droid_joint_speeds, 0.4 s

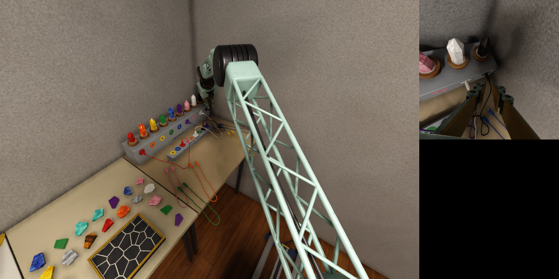R joints -10 64 52 -15 38 -2, 1220 165 150, 47 -7 -88, 31 -92 25, 22. Torso joints 155. Base. Head -2 40. Camera 65 207 774, 77 -3 -64, -4 -100 0

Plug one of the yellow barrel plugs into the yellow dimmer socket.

[0.23, -0.08, 0.18, 1.08, -0.06, 0.19, 0.88, 0.000, 0.000, 0.000, 0.000, 0.00, 0.00]
